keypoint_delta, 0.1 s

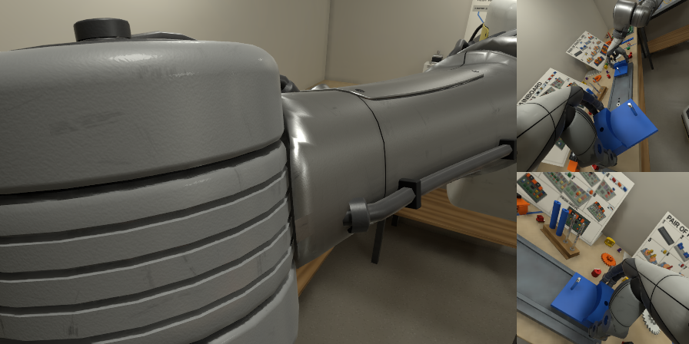R 43 470 918, -1 100 -1, -84 0 54, 73, tips 11 6 134, 26 95 135, 8 96 135, -11 47 60. L -108 348 541, 0 100 0, 6 0 -100, 73, tips 11 -5 134, 26 -95 135, 7 -95 135, -11 -47 60. Base. Camera 533, 0 45 89, 100 0 0

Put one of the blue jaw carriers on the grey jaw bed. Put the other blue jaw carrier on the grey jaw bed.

R500502501487500507512500491t505544492i497478498m498477496r500499500 L500500500499500515501500485t505456491i497522499m499523496r500500500 B500500500
